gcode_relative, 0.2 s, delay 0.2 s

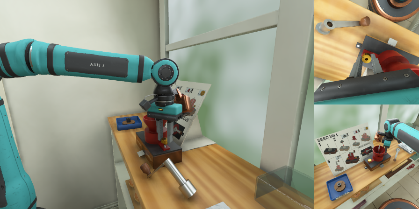R 548 -132 96, 0 0 -100, -58 82 0, 26. Camera 328 -615 334, 36 91 -22, 93 -38 -3

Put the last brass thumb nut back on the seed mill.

G91 G1 X0.0 Y-0.7 Z-4.2 A0.5 B0.1 C-1.5 S14.5
